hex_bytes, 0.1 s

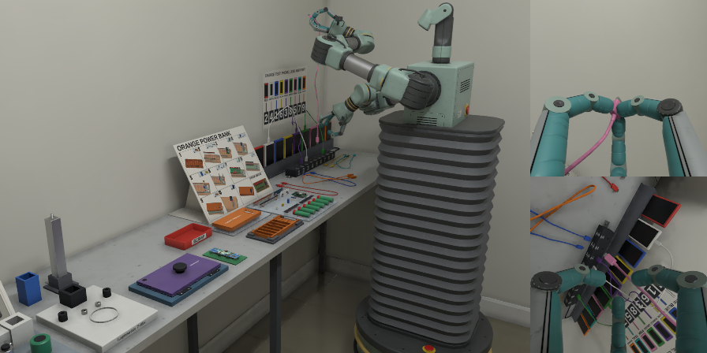R 253 442 2159, -62 68 39, -58 -73 37, 36, tips 0 -26 132, 23 13 133, -22 13 133. L 190 -12 2195, -87 -42 26, 40 -91 -13, 9, tips 0 6 132, 14 -8 132, -14 -8 132. Base. Camera 679, 0 29 96, 100 0 0

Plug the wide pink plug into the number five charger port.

7F5801804800800800BE18008008008008008008008008007EB7F38047FF82B818FFF800800800800800800800800800800800800
